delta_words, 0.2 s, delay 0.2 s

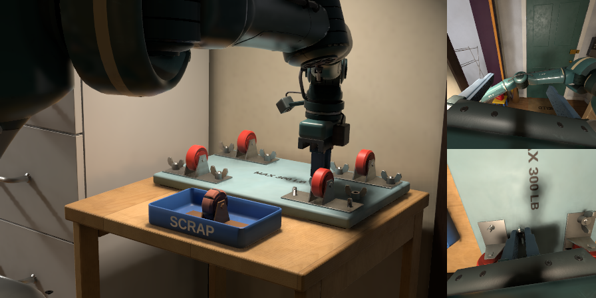R 176 361 1206, -1 100 0, 48 0 88, 15. L -117 -72 1052, 87 7 -50, -50 26 -83, 110. Base. Camera 398, 0 24 97, 100 -1 0

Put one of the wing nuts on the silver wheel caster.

R left 1 up 28 ccw 2 close 15 L right 0
